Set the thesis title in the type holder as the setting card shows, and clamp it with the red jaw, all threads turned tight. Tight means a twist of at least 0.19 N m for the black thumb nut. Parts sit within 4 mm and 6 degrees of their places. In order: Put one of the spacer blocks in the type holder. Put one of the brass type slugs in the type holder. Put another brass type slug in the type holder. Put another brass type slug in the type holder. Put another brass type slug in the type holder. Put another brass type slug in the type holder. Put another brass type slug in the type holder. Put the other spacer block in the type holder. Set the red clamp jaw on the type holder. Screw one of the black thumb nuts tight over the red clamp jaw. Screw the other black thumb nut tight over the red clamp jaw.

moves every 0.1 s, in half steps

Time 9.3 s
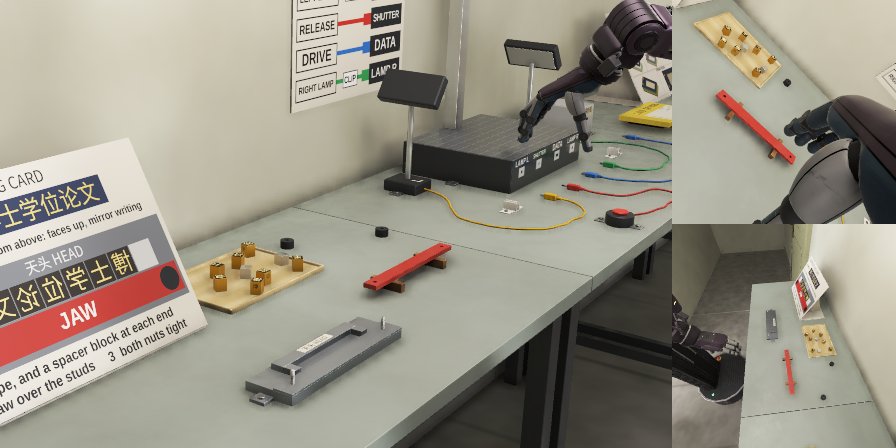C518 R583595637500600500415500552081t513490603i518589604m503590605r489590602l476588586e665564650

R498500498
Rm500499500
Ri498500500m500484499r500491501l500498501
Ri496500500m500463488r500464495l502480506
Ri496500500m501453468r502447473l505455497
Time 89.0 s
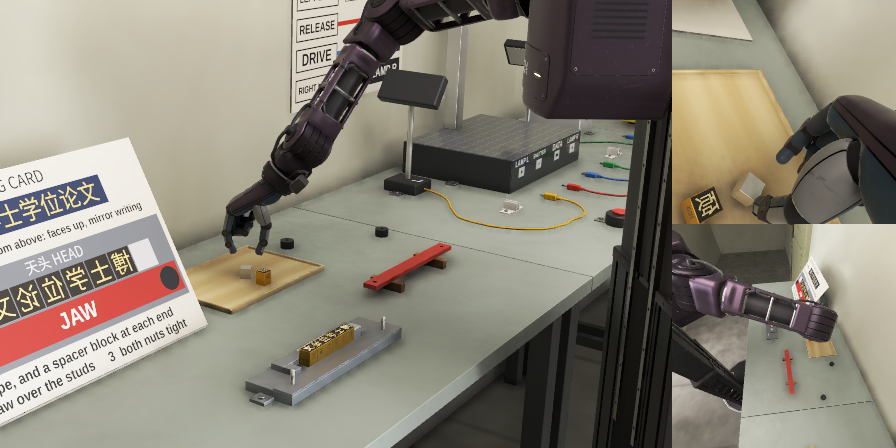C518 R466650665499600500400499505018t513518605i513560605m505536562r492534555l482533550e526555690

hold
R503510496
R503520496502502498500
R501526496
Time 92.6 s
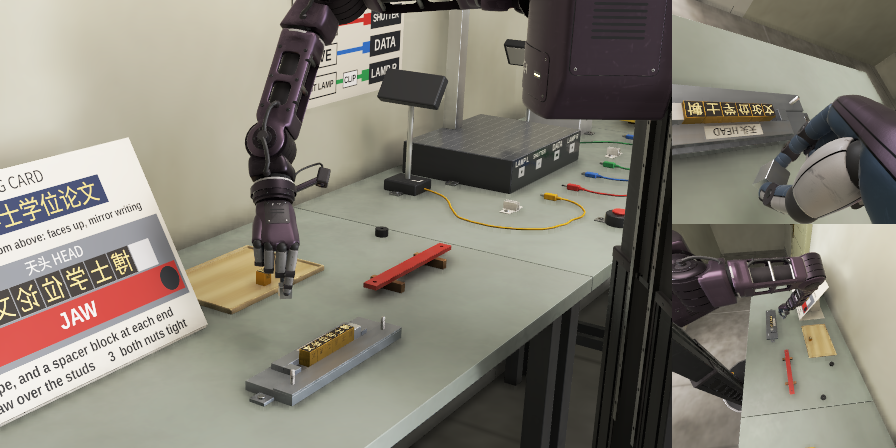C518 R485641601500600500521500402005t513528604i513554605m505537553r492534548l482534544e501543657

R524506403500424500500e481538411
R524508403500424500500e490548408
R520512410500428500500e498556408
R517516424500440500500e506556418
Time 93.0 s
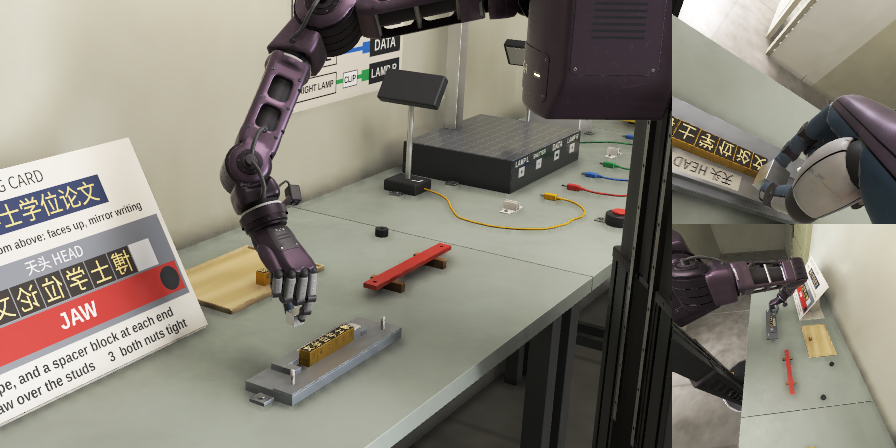C518 R489644582500600500567500426005t513528604i513554605m505537553r492534548l482534544e498552638

R514518442500454500500e513554435
R513518458500466500500e515546448
R509516473500480500500e513536464
R505514485500490502500e508526479
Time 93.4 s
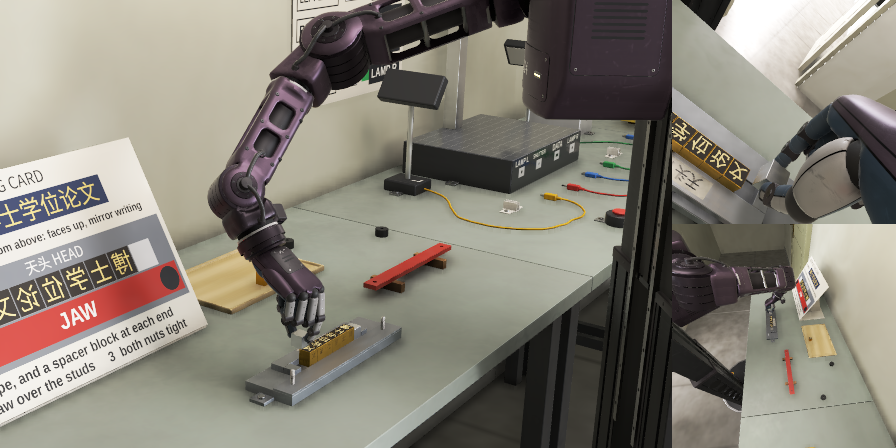C518 R491647575501600501581500442005t513528604i513554605m505537553r492534548l482534544e501562627

R504510493500496502500e506516491
R502504498
hold
hold
hold
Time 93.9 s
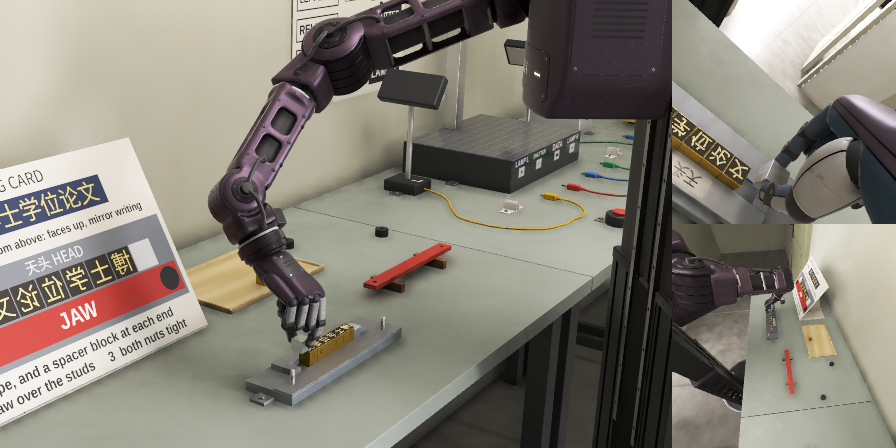C518 R491648574500600500582500443005t513528604i513554605m505537553r492534548l482534544e502564626

R502504500
R501510504
R501514504e507522504
R502516502
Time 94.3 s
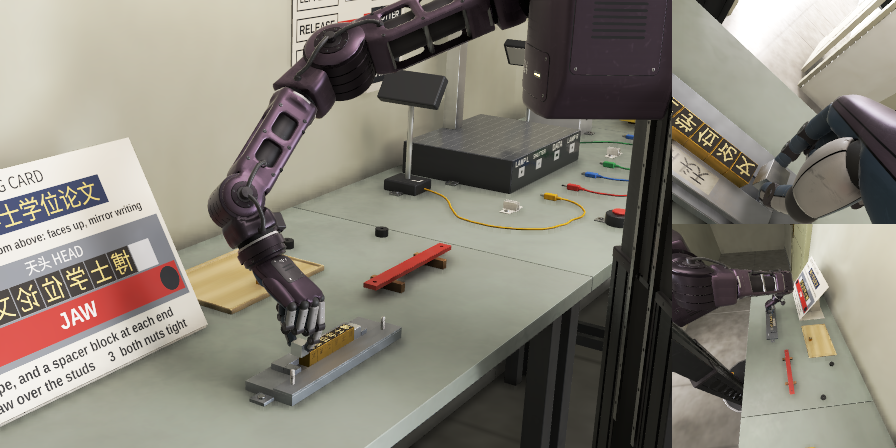C518 R491651575500600500582500443005t513528604i513554605m505537553r492534548l482534544e502566626

R504514501
R504510499500500500500
R504510499
R502510500
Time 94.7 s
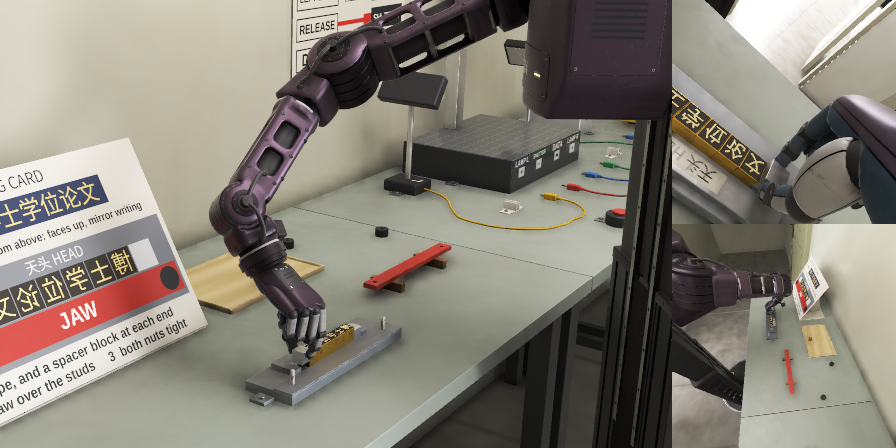C518 R491653575500600500582500443005t513528604i513554605m505537553r492534548l482534544e504569625

R500508500
R498504500
R500504500
R500506500t501509497i501488496m500501499r500501499l500501499
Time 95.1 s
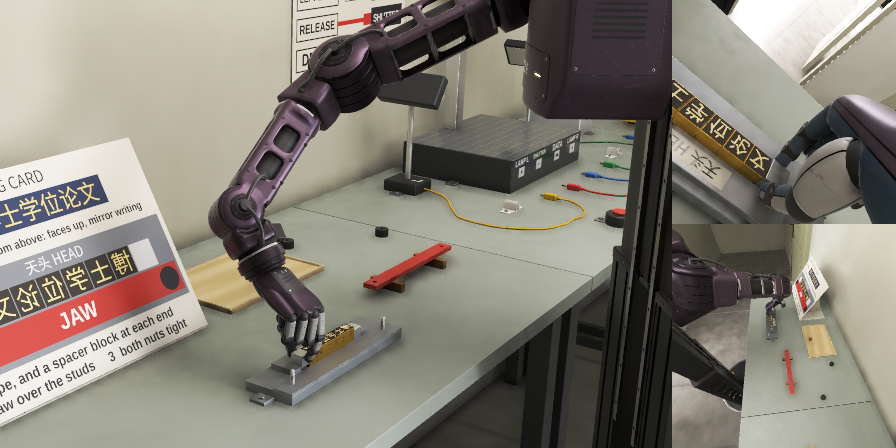C518 R491654576500600500582500443005t513528604i513554605m505537553r492534548l482534543e504570625

R500506500
R500504498t501507498i501491497
Rt500503499i501497499m500499501l500500501
Rt500499500i500501500r500499501l500499501
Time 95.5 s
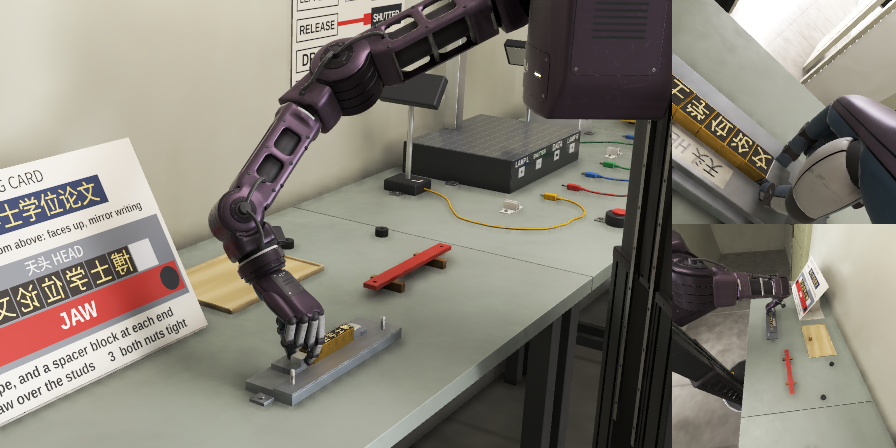C518 R491655575500600500582500443006t513528604i513555605m505538553r492535547l482535543e505571624

Rt500497500i501503500
Rt500496500i500504500
hold
Rt500497500i500501500
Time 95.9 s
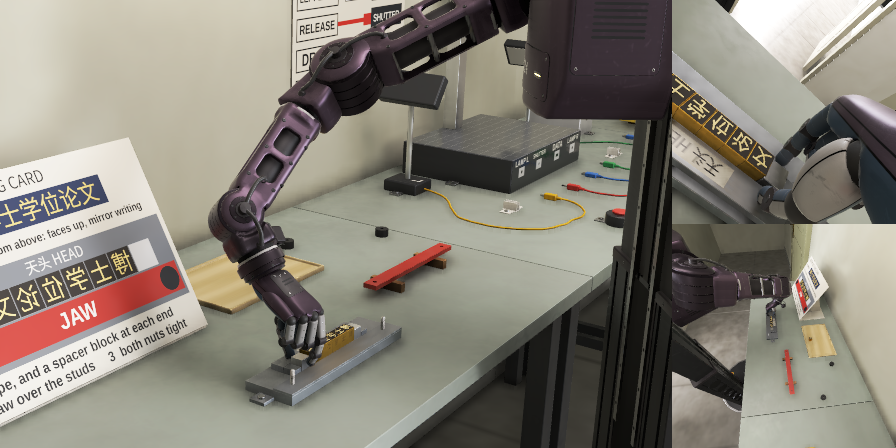C518 R491655576500600500582500443011t513524604i513559605m505537554r492534548l482534544e505571624

Rt500497500i500499500
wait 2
R502492500
R502480500t500499501
R503466505t500498500i500501500m500500503r500500502l500500501
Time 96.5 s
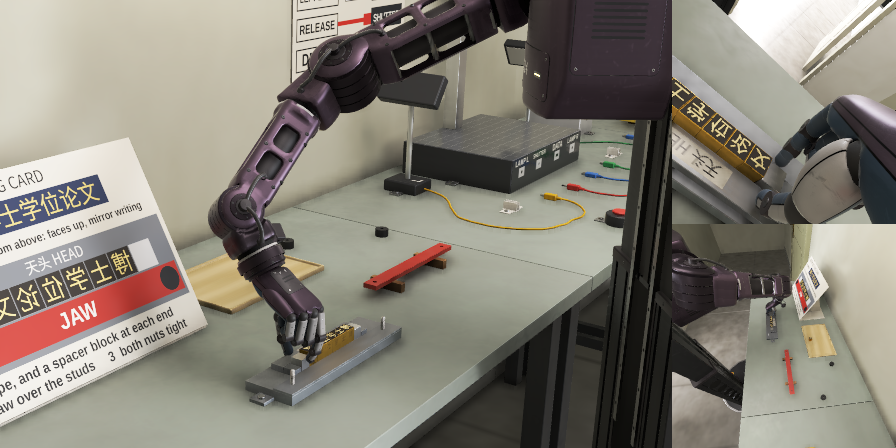C518 R491653576500600500582500443013t513522604i513558605m505537554r492534548l482534544e504569625

R509456514t500498500m500500505r500500503l501498502
R520456541m500499506l501499504
R533460570m500500505r500500505
R543466598m500499503
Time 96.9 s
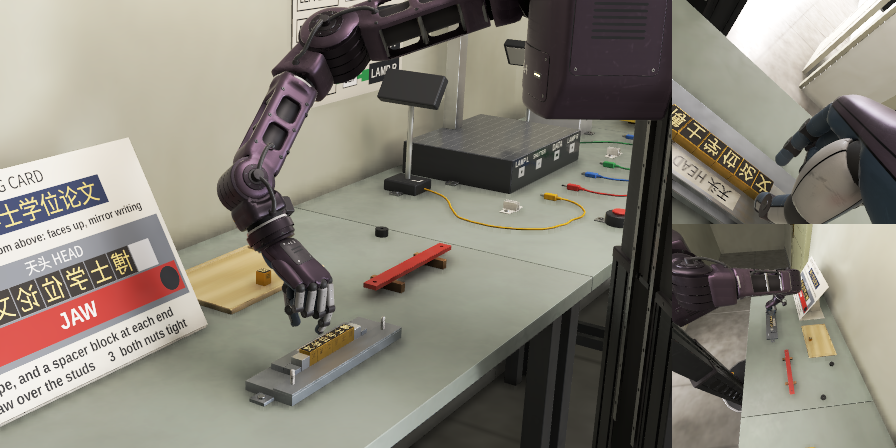C518 R494645584500600500582501443015t513520604i513559605m505536560r492534552l482532547e500560638

R551472612m500500502r500500503l500500502
R555476621r500500502
R555480621
R555484623l500500501e551484620
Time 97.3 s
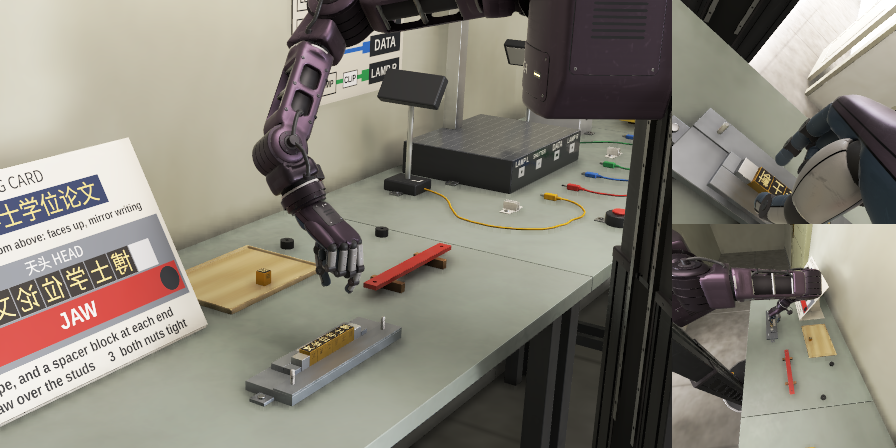C518 R505640608499600500582500443015t513520604i513559605m505536562r492534555l482532549e504551662

R555488623e569498622
R558492626m500500501e582500619
R556492626e589496606
R555496623
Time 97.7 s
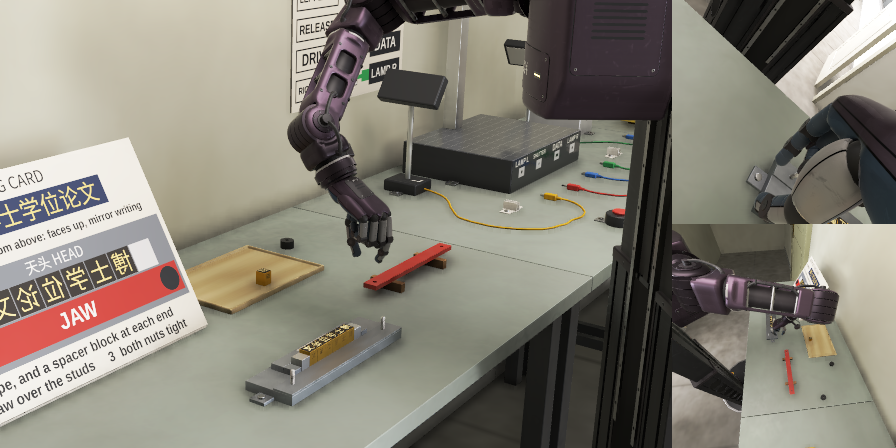C518 R515638630500600500582500443015t513520604i513559605m505536562r492534556l482532550e520550686

R555498623
R557502624500498498500e596490568
R555506621e596492558
R548510608e576492540
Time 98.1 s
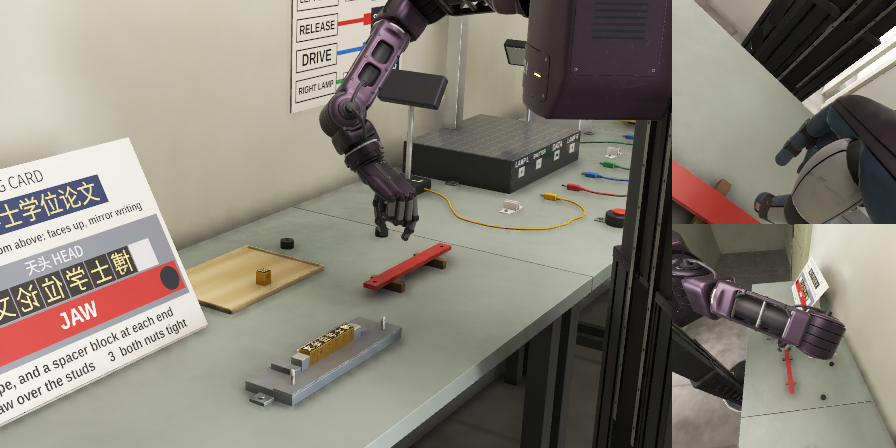C518 R526638655500600499582499443015t513520604i513559605m505536562r492534556l482532550e540548701

R538514585
R527518560
R517518538
R508516520
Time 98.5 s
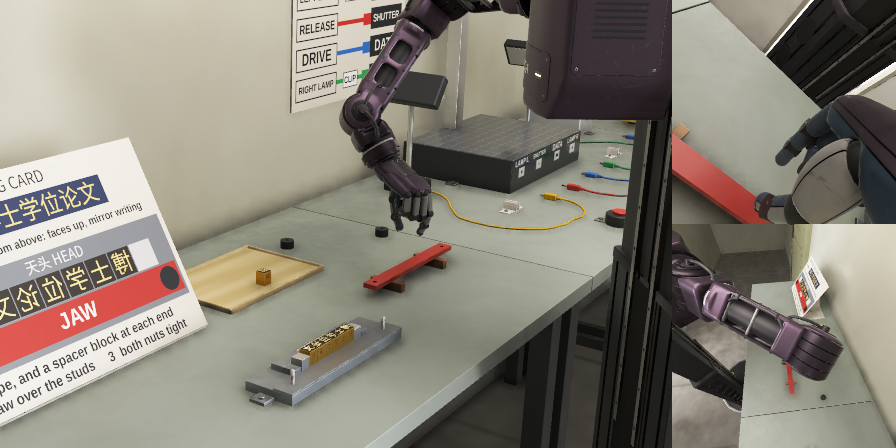C518 R534641672500600499583499444015t513520604i513559605m505536562r492534556l482532550e548547704

R504512509
hold
R500502498
hold
hold
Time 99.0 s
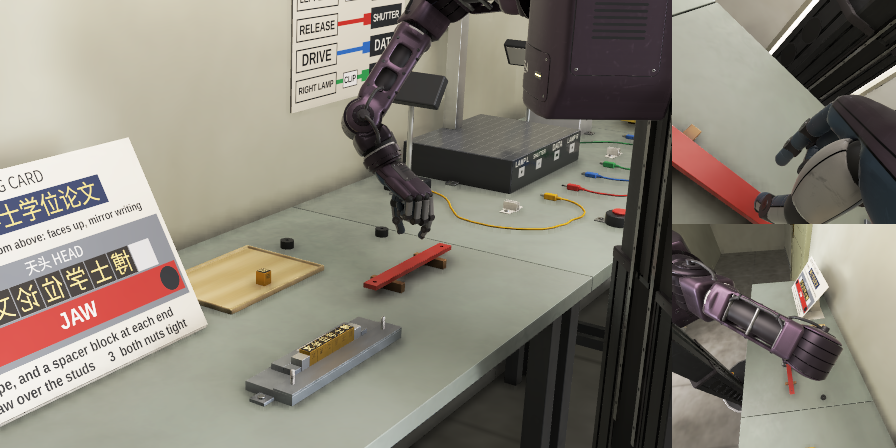C518 R534643674501600500583499444015t513520604i513559605m505536562r492534556l482532550e548547704

hold
hold
hold
R498498498
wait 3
Rt500499501i500502501
Rt500492502i500509502m499501510
Rt500482502i502518502m498511528
Rt500475499i505524499m498536539
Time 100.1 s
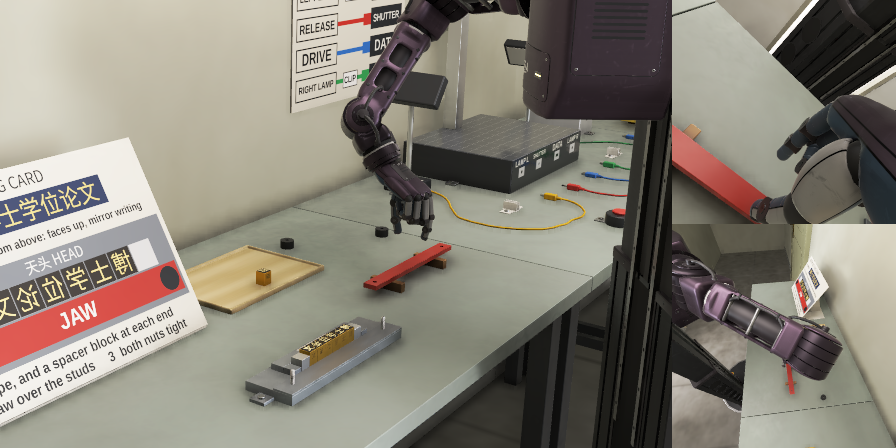C518 R534643674500600500583499444023t513515605i513565607m505536569r492534556l482532550e548547704

Rt500477497i505520497m500546531
R500500498t500486497i505512497m502541513
Rm502523502
hold
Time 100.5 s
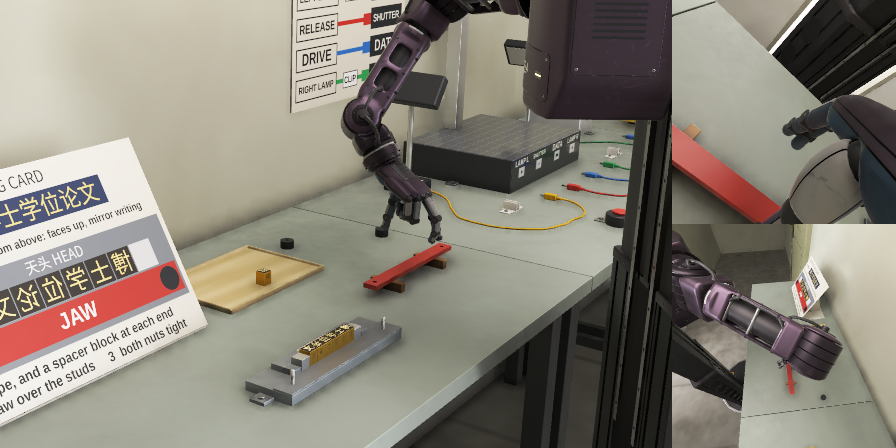C518 R534643674500600500583499444081t513490603i520589604m505586606r492534556l482532550e548547704

hold
hold
R500506498t500517501i500488501m500488499
R500512498
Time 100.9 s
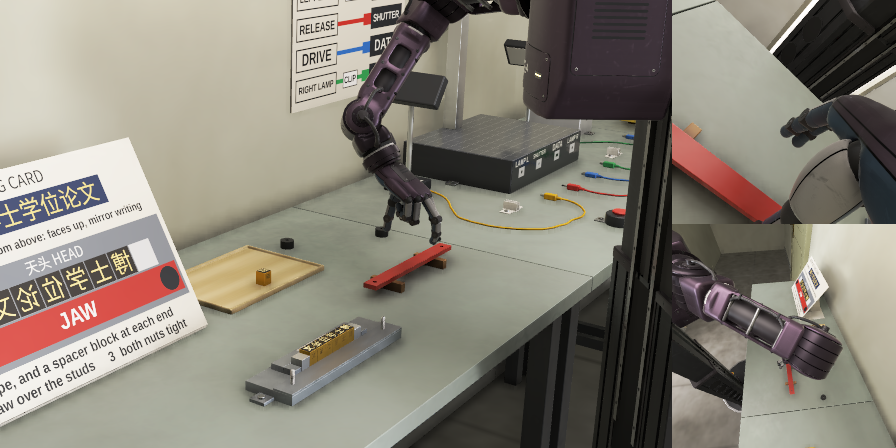C518 R534644674500600500583499444071t513499604i520582606m505583605r492534556l482532550e547548704

R500520498t500514501i500488500m500489500
R500524498t500511500i500489500m500488500
R500528498502500502500t500507500i500489500m500488500
R503528496t500506500i500498500m500498500
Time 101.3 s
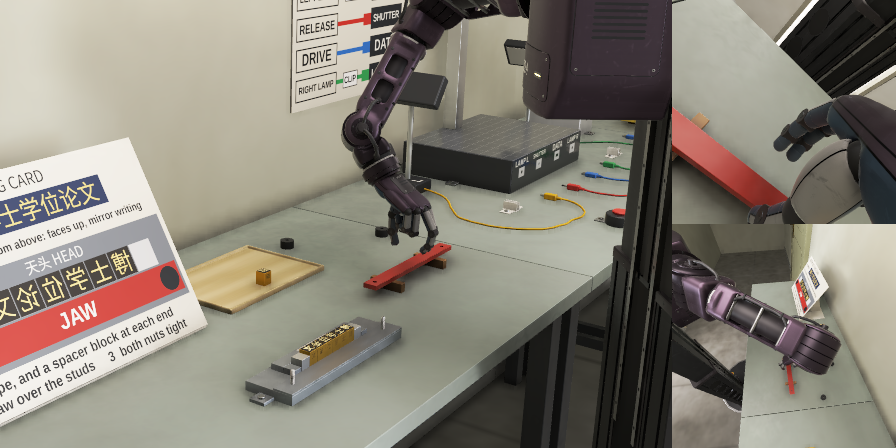C518 R534649674500600500582500443044t513512605i520568605m505568605r492534556l482532550e545550702

R501526496t501517497i499494499m500495499r500500498l500501499
R500524498t500505500i500496500m500497500r499500500l500501500
R500522500t501516497i499488499m500488498r500500498l500501499
R500520498t500492501i501500500m500499500r500500501l500500501
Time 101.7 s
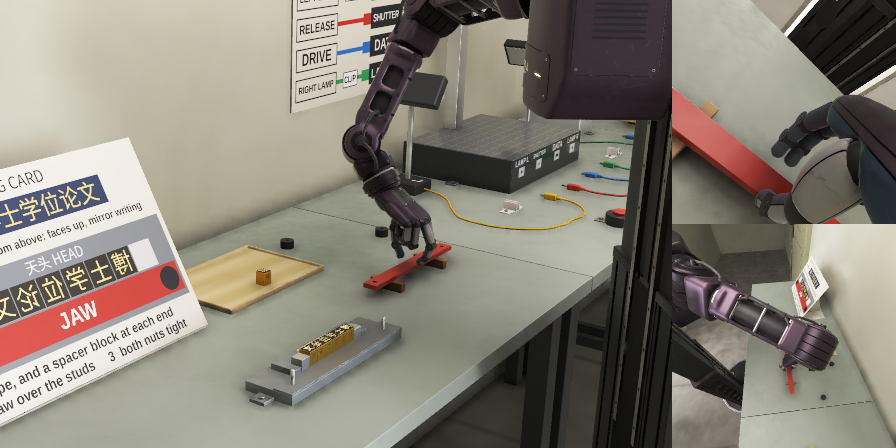C518 R534655674500600500582500443023t513525603i519560605m505561604r492534554l482533549e542553700

R500516498m500502501
R500512498
R500508498i500502500
R500504498
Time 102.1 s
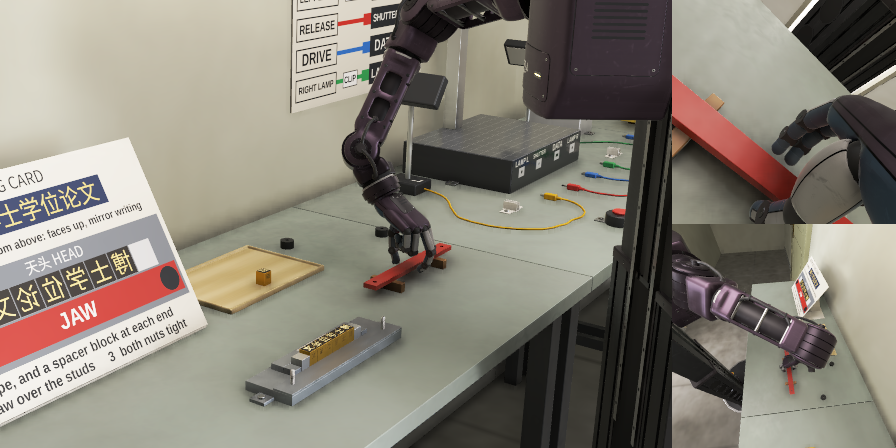C518 R534657674500600500582500443039t513514604i520565605m505565605r492534556l482533550e541555699

hold
hold
Rt500507500i500495500m500494500
Rt500511500i500488500m500488500
Rt500506500i500494501m500494500
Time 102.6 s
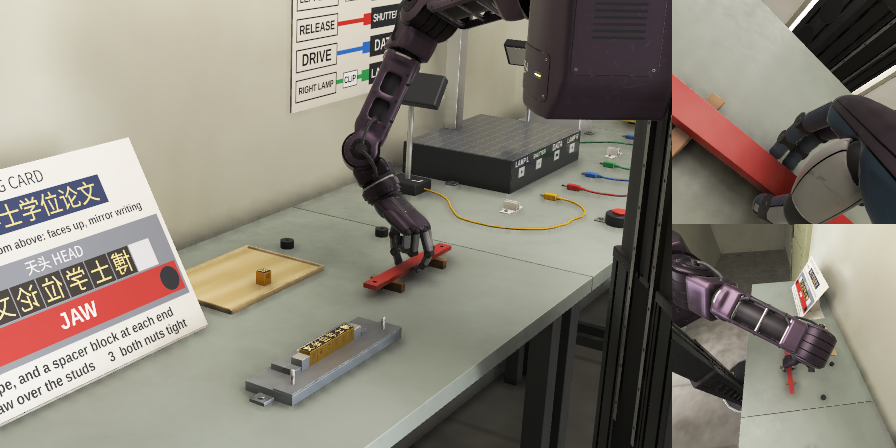C518 R534657674500600500582500443024t513521605i520558605m505558606r492534556l482533550e541555699

Rt500510498i499496499m500496498r500500499l501500499
Rt502521493i499492497m500491496r500500497l501500498
Rt503532486i498485495m499485493
Rt504531485i498484495m499484493l500500498
Rt504532485i498483494m499483493r500500498l500500498
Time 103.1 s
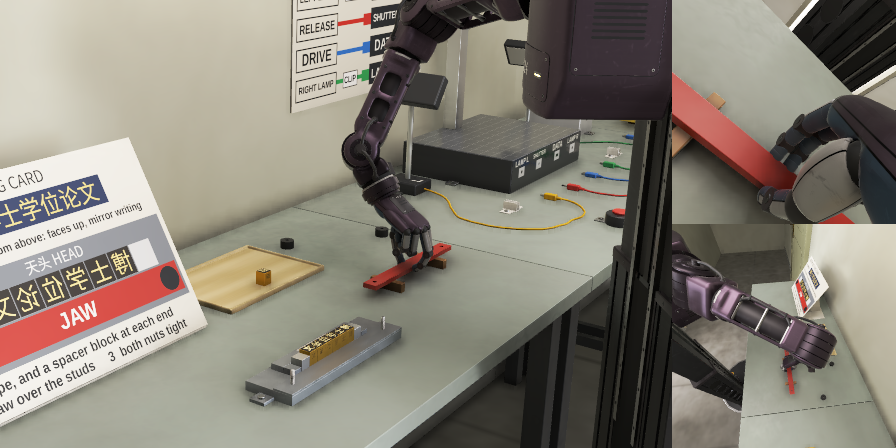C518 R534657674500600500582500443019t513525604i519557605m504557605r492534553l482533548e541556699

Ri498482494r500500498
Rr500500498l501500498
Rt504531485i498483494r500500498
Rt503530486i498484495m501485494r500500498l500500498
R500496498t503528487i498486495m501486494r500500498
R500490498t503527488r500501498l500501498
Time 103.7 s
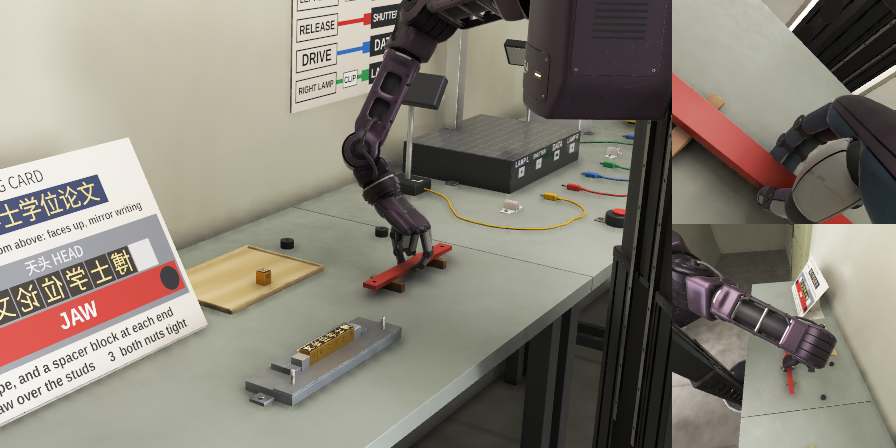C518 R534657674500600500582501443019t513525604i519556605m506556605r492534549l482533545e541555699

R500478498t503526489m499486494
R501466496t503525490i499487496m499487495
R497460485t502525490r499501499l500501499
R491456464502500500500
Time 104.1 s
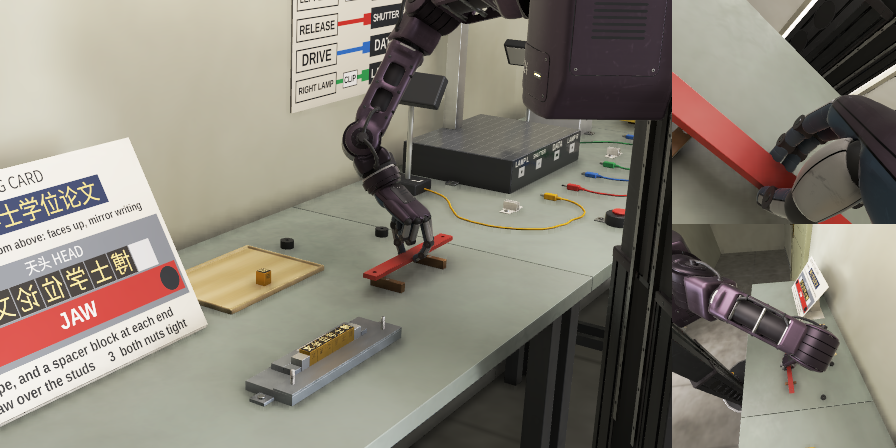C518 R534653673500600500582501443019t513525604i519556605m506556605r492535548l482534543e543552701

R483460442504500503500
R477468422503500505500
R473476409503500507500t502524490i499488496m499488495r500501499
R472480405503500507500t502523491
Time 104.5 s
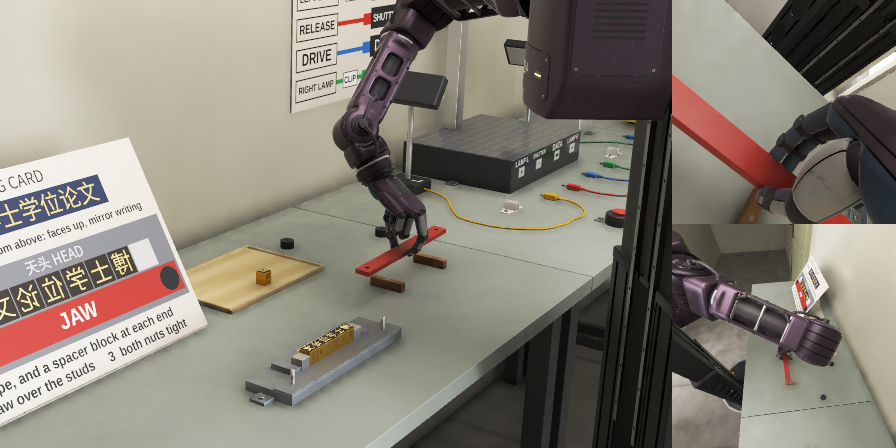C518 R529645659496600503582505444019t513525604i520556605m506557605r491535547l482535543e539551699

R474484405503500505500
R474488405503500505500
R474490405503500507500
R474490405503500507500
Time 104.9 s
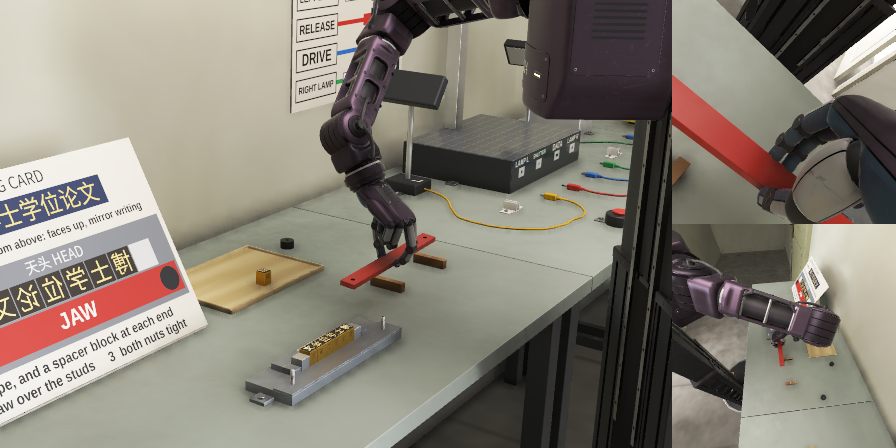C518 R523643640492600506582509444019t513525604i520556605m506557605r491536547l482535542e528554692

R472492405503500507500
R472494405503500507500
R474496405503500507500
R474498405505500505500
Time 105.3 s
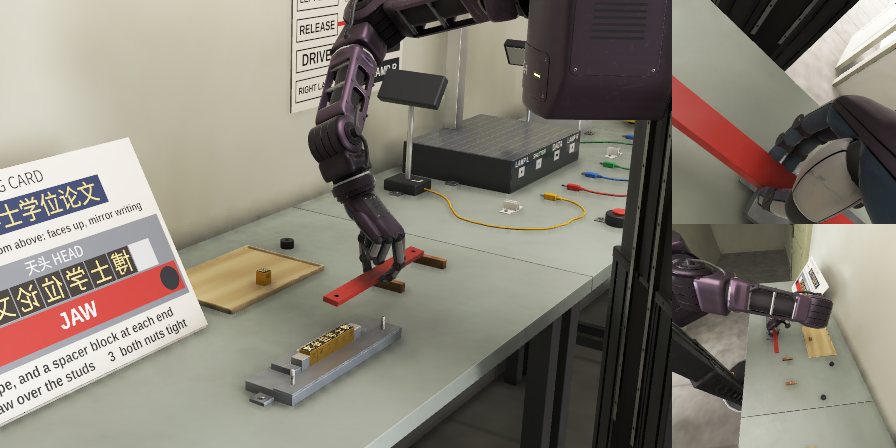C518 R517642621488599508582514444019t513525604i520556605m506557605r491536547l482535542e516557679

R474500405505500505500
R474502405503500507500
R476504407503500507500e464512417
R476508407503500507500e467512412
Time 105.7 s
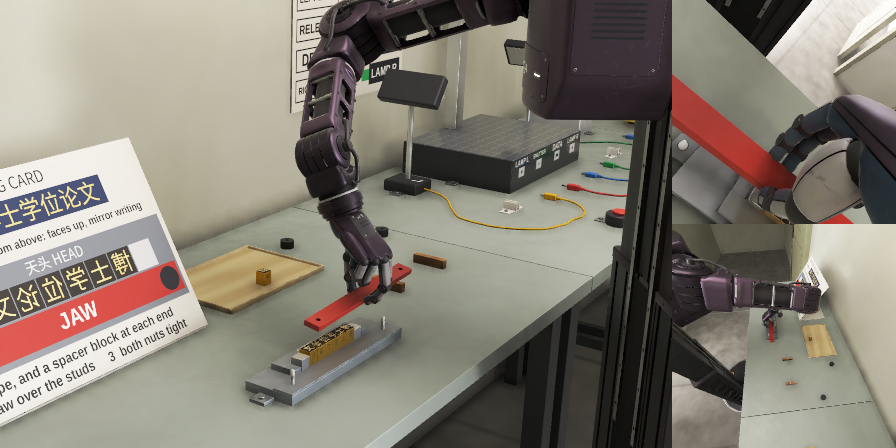C518 R511643602485598511581519445019t513525604i520556605m506557605r491536547l482535542e507561662

R477510414503500507500
R480514427503500507500
R486516446
R493516464
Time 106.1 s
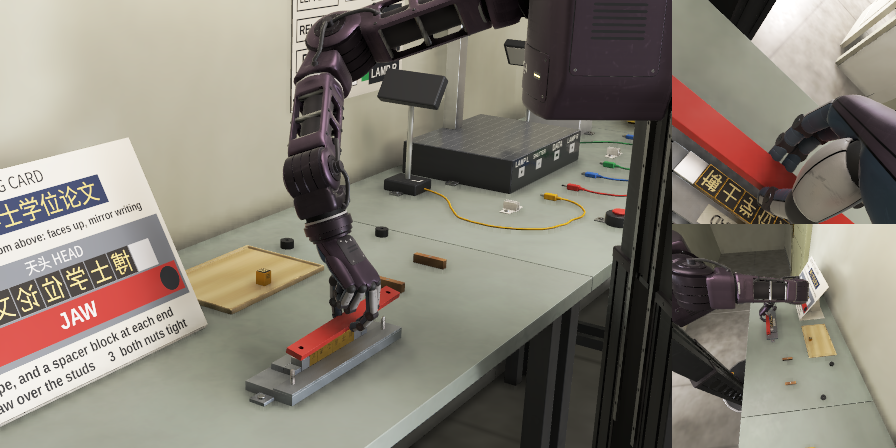C518 R506647587481597514581523445019t513525604i520556605m506557605r491536547l482535542e503564647

R496514479500500502500
R500510490
hold
R502500498t503523491
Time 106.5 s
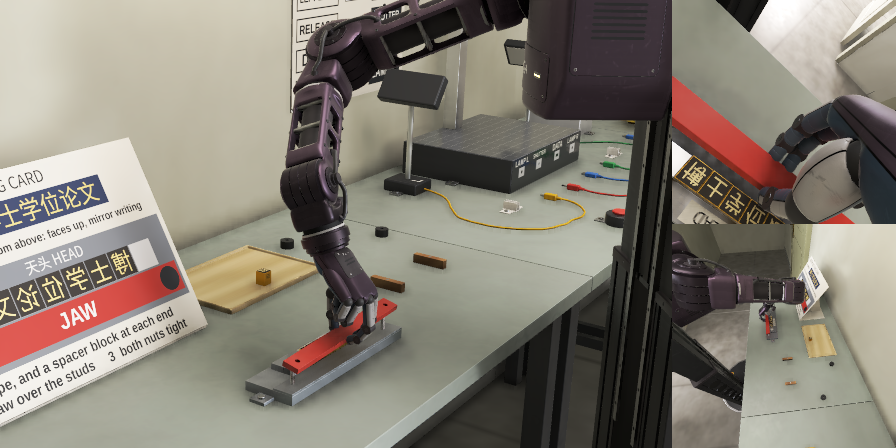C518 R506649584481597514580524445019t513525604i520556605m506557605r491536547l482535542e503567644

hold
hold
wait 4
R504496499
hold
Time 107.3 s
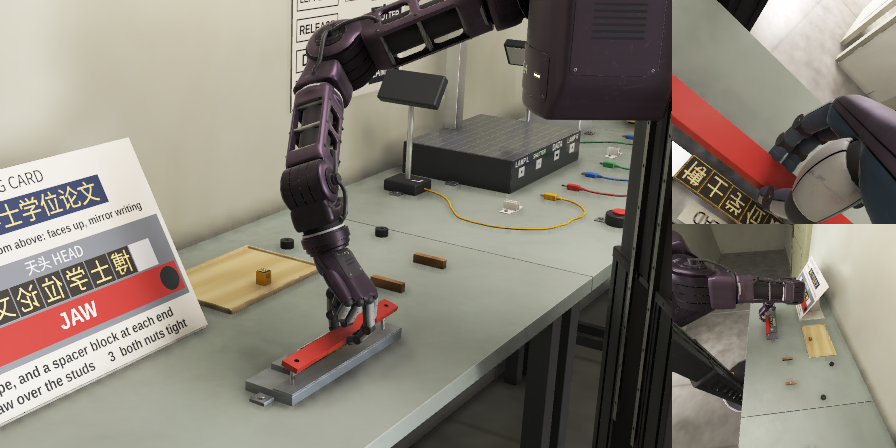C518 R505650584481597513580524445019t513525604i520556605m506557605r491536547l482535542e503567644

hold
hold
R500502498498500500500
R500506498496502497500
R500508500495502497500
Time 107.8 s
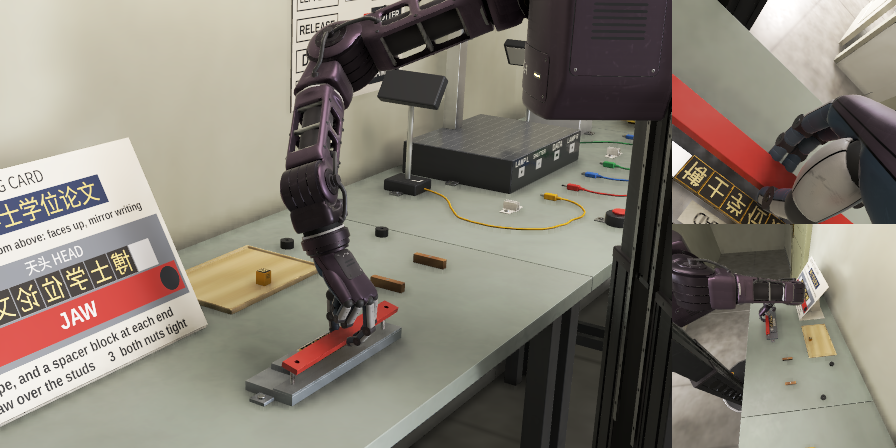C518 R506650584481597512580522445019t513525604i520556605m506557605r491536547l482535542e504567644

R500508500495502497500
R500506500
R502506498
R500502498
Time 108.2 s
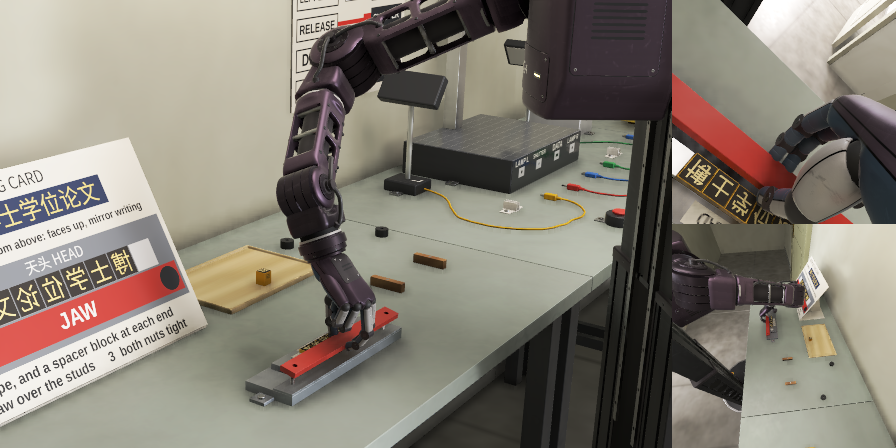C518 R505652584483598510580520443019t513525604i520556605m506556605r491536547l482535542e505569645

R500502500t503524490
R498502500
R498502502t504525489i498487496m499487495
R496504501t504526489i498486496m499486495
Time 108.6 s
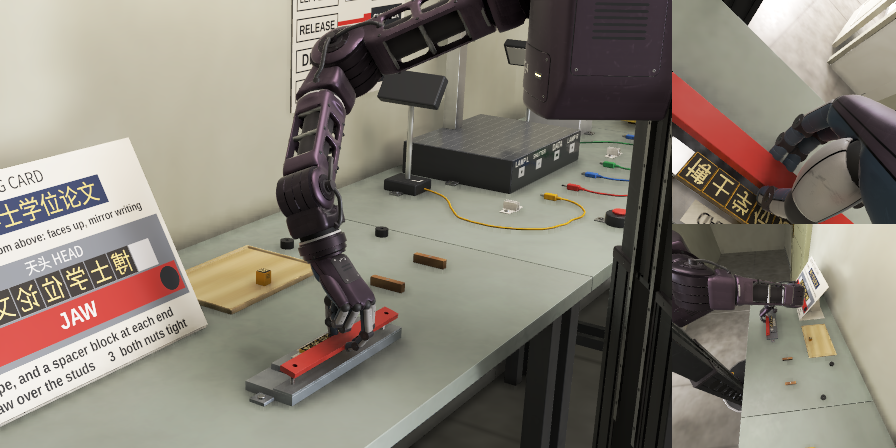C518 R505652585483598510580520444019t513525604i520556605m505557605r491536547l482535542e505569645

R495504503t504527488i498486495m499486494
Ri498485495m499485494
Rt503526489
R500500498
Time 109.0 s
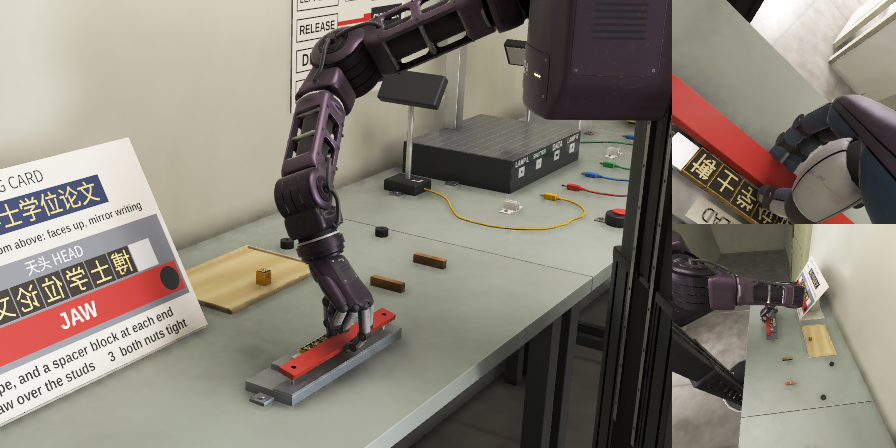C518 R505653585483598510580520444019t513526604i520557605m505557605r491536547l482535542e505569645

hold
R502500498500500500500
Rt503525490i498486495m500486494
hold
R500500498
hold
R500502498t501513496i499493498m500493497
